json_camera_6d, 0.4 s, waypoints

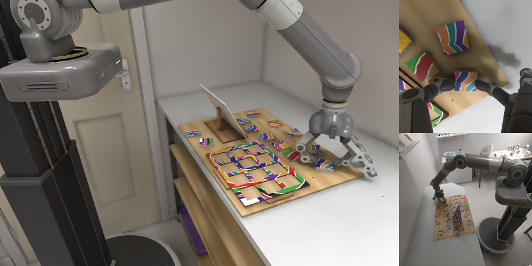R 374 91 812, 8 88 47, 94 9 -32, 39, tips 0 -33 158, 30 119 162, 0 30 160, -30 119 162. Base. Camera 1369, -4 -88 -48
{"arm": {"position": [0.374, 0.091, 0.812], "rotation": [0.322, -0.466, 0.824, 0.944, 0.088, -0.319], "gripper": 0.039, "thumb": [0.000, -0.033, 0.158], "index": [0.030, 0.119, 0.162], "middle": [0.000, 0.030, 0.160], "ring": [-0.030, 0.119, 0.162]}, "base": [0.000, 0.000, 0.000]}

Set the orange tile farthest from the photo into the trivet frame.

{"arm": {"position": [0.330, 0.068, 0.812], "rotation": [0.148, -0.495, 0.856, 0.984, -0.011, -0.176], "gripper": 0.024, "thumb": [0.000, -0.030, 0.157], "index": [0.030, 0.108, 0.169], "middle": [0.000, 0.027, 0.159], "ring": [-0.030, 0.108, 0.169]}, "base": [0.000, 0.000, 0.000]}
